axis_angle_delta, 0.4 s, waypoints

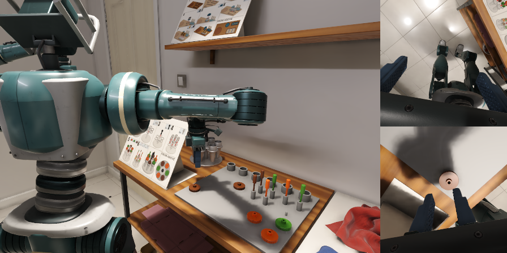R 244 -391 126, -1 0 -100, -98 -22 1, 30. L 308 170 390, 0 0 -100, 0 -100 0, 110. Base. Camera -552 -432 511, 96 8 -28, 8 -100 -1

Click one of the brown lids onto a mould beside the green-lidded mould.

right position: -1.3 0.9 -7.0; rotation: 0.97 -0.19 0.16 0.4
left position: 0.1 0.0 0.0
